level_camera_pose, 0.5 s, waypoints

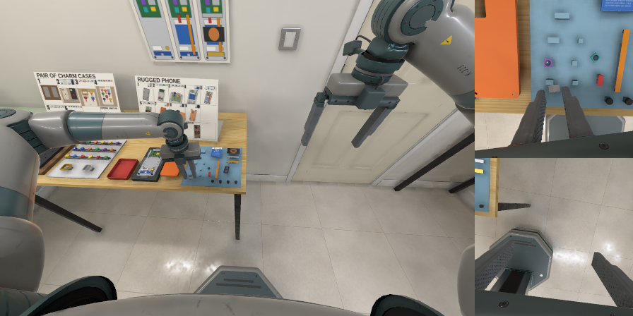R 255 292 321, 0 100 0, 100 0 -5, 128. L -200 546 387, -1 100 0, 99 1 12, 27. Base. Camera 1380, 0 75 66, 100 0 0
R564573330500600500600500495128 L450637347499600500599501512027 B500500500

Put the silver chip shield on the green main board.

L450641347500600500599500511027
